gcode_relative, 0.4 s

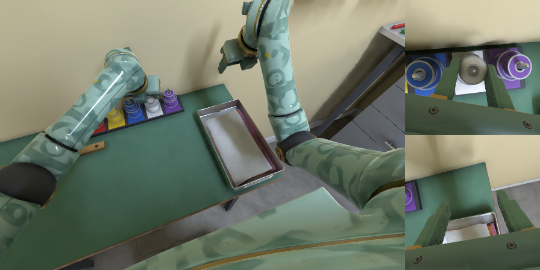R 562 -276 170, 50 -1 -87, -1 -100 0, 65. L 626 -5 80, 48 -14 -87, -28 -96 0, 34. Base. Head -20 57. Camera 146 -24 524, 51 -19 -84, -35 -94 0

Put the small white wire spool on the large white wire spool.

T2 G91 G1 X-0.1 Y-0.3 Z-10.4 A0.0 B0.0 C0.0 S24.0
